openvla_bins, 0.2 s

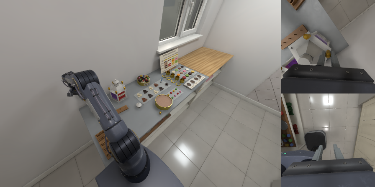R 452 395 288, 0 70 72, 68 53 -51, 35. L -480 46 798, 0 69 72, -100 -4 4, 18. Base. Head 47 46. Camera 795, 0 -69 -72

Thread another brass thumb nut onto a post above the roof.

128 128 128 128 128 128 82 129 132 136 126 128 128 34 128 128 128 128 128
